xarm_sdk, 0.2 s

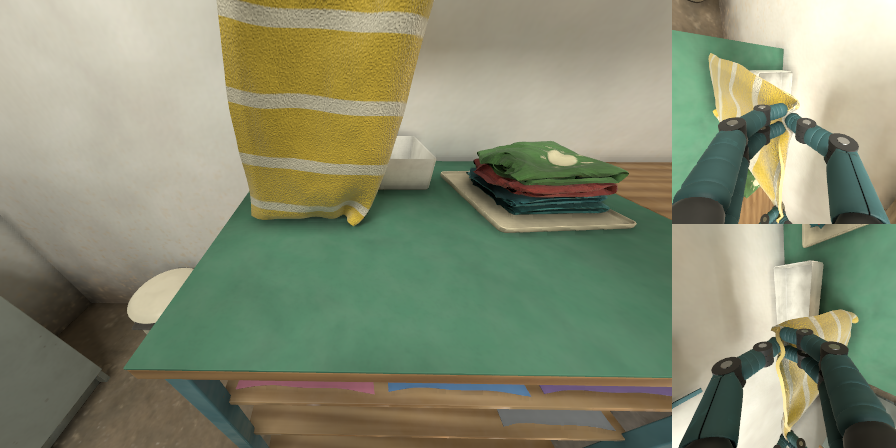R 529 -106 395, 71 0 -71, -71 0 -71, 0, tips 0 -9 145, 12 4 146, -12 4 147. L 530 105 396, 71 0 -71, 71 0 71, 0, tips 0 10 144, 12 -4 146, -12 -5 146. Base. Head 0 36. Camera 196 0 258, 81 0 -58, 0 -100 0
right.set_servo_cartesian([529.0, -105.9, 394.6, -134.9, -0.3, -90.0])
right.set_gripper_position(0)
right.move_thumb(0.0, -8.8, 145.0)
right.move_index(11.5, 3.5, 146.5)
right.move_middle(-11.5, 4.4, 146.6)
left.set_servo_cartesian([529.7, 105.3, 395.5, 134.9, 0.0, 90.3])
left.set_gripper_position(0)
left.move_thumb(0.0, 9.8, 144.4)
left.move_index(11.5, -4.3, 146.2)
left.move_middle(-11.5, -4.6, 146.2)
base.move(0.0, 0.0, 0.0)
head.move(0.1, 35.6)

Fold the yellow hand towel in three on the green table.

right.set_servo_cartesian([533.1, -106.9, 408.8, -133.9, -0.3, -90.0])
right.move_thumb(0.0, 16.8, 129.9)
right.move_index(11.5, -17.2, 134.7)
right.move_middle(-11.5, -15.9, 135.4)
left.set_servo_cartesian([533.8, 104.3, 409.7, 133.9, 0.0, 90.3])
left.move_thumb(0.0, -15.1, 129.6)
left.move_index(11.5, 16.6, 134.6)
left.move_middle(-11.5, 16.1, 134.6)
head.move(0.2, 35.5)
